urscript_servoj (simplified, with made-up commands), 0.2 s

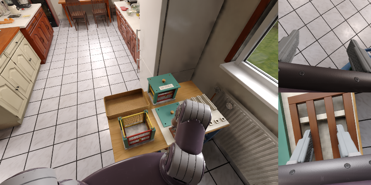R joints 37 65 71 33 73 -26 157, 318 -498 810, 0 -52 -85, -100 -1 0, 46. L joints 103 -7 59 132 126 45 -5, 132 437 1121, 47 49 -73, 72 -69 0, 94. Torso joints 905. Base. Camera 15 -24 1778, 63 -19 -75, -29 -96 0
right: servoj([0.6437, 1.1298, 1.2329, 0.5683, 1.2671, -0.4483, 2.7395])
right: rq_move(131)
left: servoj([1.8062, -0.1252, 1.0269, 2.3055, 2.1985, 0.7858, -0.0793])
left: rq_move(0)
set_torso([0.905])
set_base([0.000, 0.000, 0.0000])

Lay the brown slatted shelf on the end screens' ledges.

right: servoj([0.6437, 1.0445, 1.2723, 0.6129, 1.2685, -0.4480, 2.7377])
right: rq_move(156)
left: servoj([1.8071, -0.1239, 1.0271, 2.3043, 2.1976, 0.7858, -0.0792])
set_base([0.000, 0.000, 0.0001])
